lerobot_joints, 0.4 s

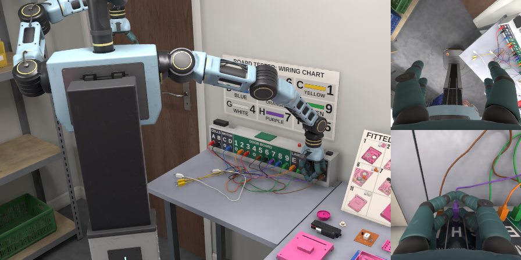R joints -35 77 -20 45 -52 46 73, 132 -713 55, -1 1 -100, 73 69 0, 0, tips 18 -5 130, 19 5 131, -19 11 130, -19 -10 130. L joints 121 9 -90 82 -60 99 -15, 410 -30 531, 0 0 -100, 0 -100 0, 112, tips 19 66 131, 19 -66 131, -19 -66 131, -19 66 131. Torso joints 864. Base. Camera -1314 -152 936, 91 -8 -40, -11 -99 -5
{"right_j1.pos": -35.0, "right_j2.pos": 76.7, "right_j3.pos": -19.6, "right_j4.pos": 44.9, "right_j5.pos": -52.0, "right_j6.pos": 46.0, "right_j7.pos": 73.4, "right_grip.pos": 0, "right_thumb_x.pos": 18.4, "right_thumb_y.pos": -4.6, "right_thumb_z.pos": 130.0, "right_index_x.pos": 18.6, "right_index_y.pos": 5.1, "right_index_z.pos": 130.9, "right_middle_x.pos": -18.6, "right_middle_y.pos": 10.7, "right_middle_z.pos": 130.2, "right_ring_x.pos": -18.6, "right_ring_y.pos": -10.4, "right_ring_z.pos": 130.3, "left_j1.pos": 120.7, "left_j2.pos": 9.2, "left_j3.pos": -90.3, "left_j4.pos": 81.7, "left_j5.pos": -60.4, "left_j6.pos": 98.6, "left_j7.pos": -15.3, "left_grip.pos": 100, "left_thumb_x.pos": 18.6, "left_thumb_y.pos": 66.1, "left_thumb_z.pos": 131.0, "left_index_x.pos": 18.6, "left_index_y.pos": -66.1, "left_index_z.pos": 131.0, "left_middle_x.pos": -18.6, "left_middle_y.pos": -66.1, "left_middle_z.pos": 131.0, "left_ring_x.pos": -18.6, "left_ring_y.pos": 66.1, "left_ring_z.pos": 131.0, "t1.pos": 863.7, "forward.pos": 0.0, "left.pos": 0.0, "turn_left.pos": 0.0}

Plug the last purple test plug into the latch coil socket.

{"right_j1.pos": -22.5, "right_j2.pos": 72.8, "right_j3.pos": -22.8, "right_j4.pos": 36.9, "right_j5.pos": -59.6, "right_j6.pos": 50.9, "right_j7.pos": 72.5, "right_grip.pos": 0, "right_thumb_x.pos": 18.4, "right_thumb_y.pos": 22.9, "right_thumb_z.pos": 111.1, "right_index_x.pos": 18.6, "right_index_y.pos": -34.3, "right_index_z.pos": 97.1, "right_middle_x.pos": -18.6, "right_middle_y.pos": -27.8, "right_middle_z.pos": 101.5, "right_ring_x.pos": -18.6, "right_ring_y.pos": 28.1, "right_ring_z.pos": 100.6, "left_j1.pos": 120.6, "left_j2.pos": 8.4, "left_j3.pos": -90.5, "left_j4.pos": 80.6, "left_j5.pos": -60.5, "left_j6.pos": 98.7, "left_j7.pos": -15.6, "left_grip.pos": 100, "left_thumb_x.pos": 18.6, "left_thumb_y.pos": 66.1, "left_thumb_z.pos": 131.0, "left_index_x.pos": 18.6, "left_index_y.pos": -66.1, "left_index_z.pos": 131.0, "left_middle_x.pos": -18.6, "left_middle_y.pos": -66.1, "left_middle_z.pos": 131.0, "left_ring_x.pos": -18.6, "left_ring_y.pos": 66.1, "left_ring_z.pos": 131.0, "t1.pos": 863.7, "forward.pos": 0.0, "left.pos": -0.1, "turn_left.pos": 0.0}
